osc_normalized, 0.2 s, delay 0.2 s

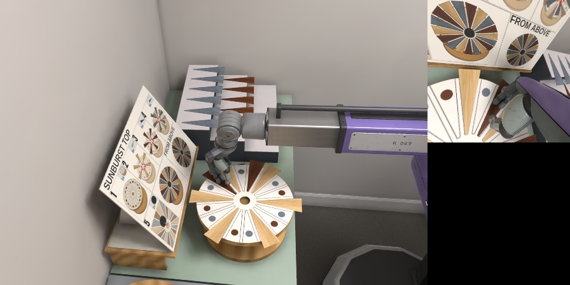R 716 10 151, -32 27 -91, 70 -58 -42, 21, tips 15 29 122, 23 65 122, 6 65 122, -9 32 78, -18 32 70. Base. Camera 602 826 1109, 12 -71 -69, -99 -13 -4

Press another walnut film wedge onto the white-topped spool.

[0.012, -0.013, -0.057, 0.000, 0.000, 0.000, 0.53, 0.000, 0.000, 0.000, 0.000, 0.000, 0.000, 0.000, 0.000, 0.000, 0.000, 0.000, 0.000, 0.000, 0.000, 0.000, 0.000, 0.000, 0.000]
